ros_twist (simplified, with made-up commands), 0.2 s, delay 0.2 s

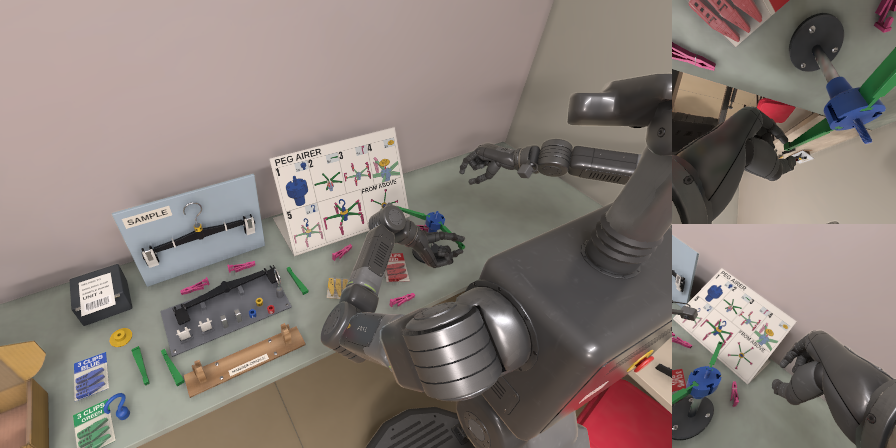R 485 -285 1043, 37 27 -89, 86 25 44, 11, tips 15 29 124, 15 66 125, 6 44 74, -10 40 66, -22 39 60. L 351 -166 942, -36 -93 6, 23 -2 97, 12, tips 14 -28 124, 15 -66 125, 6 -44 69, -10 -42 62, -22 -40 56. Base. Camera -151 476 1709, 64 -35 -68, -46 -89 1

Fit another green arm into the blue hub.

right_twist: {linear: {x: 0.000, y: 0.000, z: 0.000}, angular: {x: 0.00, y: 0.00, z: 0.00}}
right_gripper: {position: 0.011}
right_thumb: {thumb_x: 0.000, thumb_y: 0.000, thumb_z: 0.000}
right_index: {index_x: 0.000, index_y: 0.000, index_z: 0.000}
right_middle: {middle_x: 0.000, middle_y: 0.000, middle_z: 0.000}
right_ring: {ring_x: 0.000, ring_y: 0.000, ring_z: 0.000}
right_little: {little_x: 0.000, little_y: 0.000, little_z: 0.000}
left_twist: {linear: {x: 0.016, y: 0.035, z: 0.000}, angular: {x: 0.00, y: 0.00, z: 0.00}}
left_gripper: {position: 0.012}
left_thumb: {thumb_x: 0.000, thumb_y: 0.000, thumb_z: 0.000}
left_index: {index_x: 0.000, index_y: 0.000, index_z: 0.000}
left_middle: {middle_x: 0.000, middle_y: 0.000, middle_z: 0.000}
left_ring: {ring_x: 0.000, ring_y: 0.000, ring_z: 0.000}
left_little: {little_x: 0.000, little_y: 0.000, little_z: 0.000}
cmd_vel: {linear: {x: 0.000, y: 0.000}, angular: {z: 0.00}}
